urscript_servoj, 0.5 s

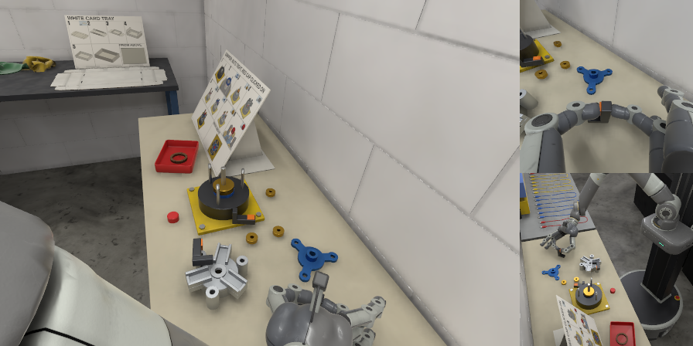R joints 61 46 15 110 69 53 -75, 610 -270 54, 76 36 -53, 45 -89 4, 13, tips 0 -21 158, 30 95 176, 0 16 159, -30 94 176. Torso joints 756. Camera 337 -386 523, 54 59 -60, 77 -64 7
servoj([1.0577, 0.7975, 0.2687, 1.9277, 1.2032, 0.9178, -1.3172])
rq_move(233)
set_thumb([0.000, -0.021, 0.158])
set_index([0.030, 0.095, 0.176])
set_middle([0.000, 0.016, 0.159])
set_ring([-0.030, 0.094, 0.176])
set_torso([0.756])

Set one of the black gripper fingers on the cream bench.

servoj([1.0651, 0.8161, 0.2726, 1.9215, 1.2067, 0.9269, -1.3382])
rq_move(255)
set_thumb([0.000, -0.011, 0.152])
set_middle([0.000, 0.000, 0.151])
set_ring([-0.030, 0.095, 0.176])
